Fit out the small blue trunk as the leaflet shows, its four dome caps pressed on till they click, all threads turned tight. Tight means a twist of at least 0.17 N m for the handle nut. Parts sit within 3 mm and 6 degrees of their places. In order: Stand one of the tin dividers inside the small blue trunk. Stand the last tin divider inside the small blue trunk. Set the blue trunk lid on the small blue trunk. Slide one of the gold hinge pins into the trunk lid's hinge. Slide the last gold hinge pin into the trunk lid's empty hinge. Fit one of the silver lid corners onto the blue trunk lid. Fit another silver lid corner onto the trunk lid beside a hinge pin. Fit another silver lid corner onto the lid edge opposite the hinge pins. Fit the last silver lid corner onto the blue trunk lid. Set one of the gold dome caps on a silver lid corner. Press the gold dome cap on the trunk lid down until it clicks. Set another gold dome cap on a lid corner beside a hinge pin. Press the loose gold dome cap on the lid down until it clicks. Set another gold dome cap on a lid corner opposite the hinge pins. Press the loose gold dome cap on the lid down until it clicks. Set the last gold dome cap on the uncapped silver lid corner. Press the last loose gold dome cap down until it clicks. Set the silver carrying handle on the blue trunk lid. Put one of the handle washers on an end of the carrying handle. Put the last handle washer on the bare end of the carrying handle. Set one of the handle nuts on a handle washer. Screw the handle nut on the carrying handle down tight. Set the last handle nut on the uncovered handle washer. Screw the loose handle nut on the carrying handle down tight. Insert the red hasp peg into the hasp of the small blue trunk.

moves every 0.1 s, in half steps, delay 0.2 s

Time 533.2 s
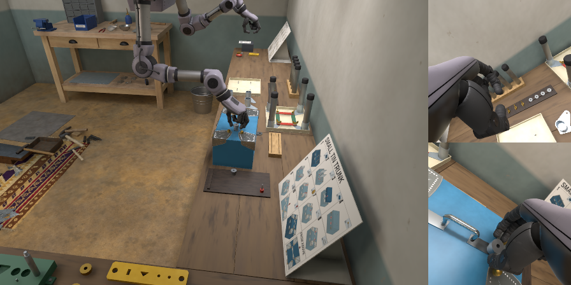C533 R522663538499600498600501494030t515524624i522569625m505569626r489540566l473537559e421605559 L553606713505600500400505506007t515469608i522438609m505457574r489460566l473462559e457599731

R498502502504466499500
hold
hold
hold
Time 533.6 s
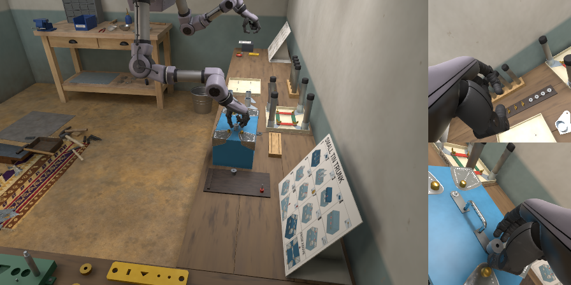C533 R522663538500600499595500531030t515524624i522569625m505569626r489540566l473537559e423602551 L553606713505600500400505506007t515469608i522438609m505457574r489460566l473462559e457599731

R502500500t500501500i500498500m500498500
R502500502t500504500i500495500m500494500
R500500502
Rt500504500i500495500m500494500
